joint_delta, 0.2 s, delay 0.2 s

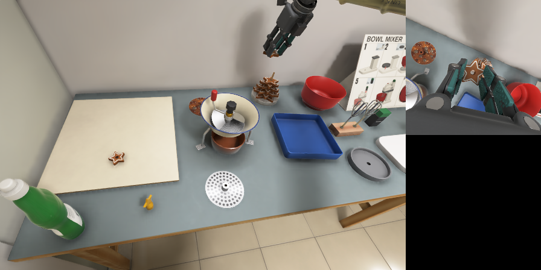R joints 156 48 24 86 120 68 24, 801 -537 259, 34 -6 -94, -17 -99 0, 38. Torso joints 543. Base. Camera 314 38 555, 55 -35 -76, -45 -89 8

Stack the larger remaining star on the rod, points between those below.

R478544482486471474458499 B500500500
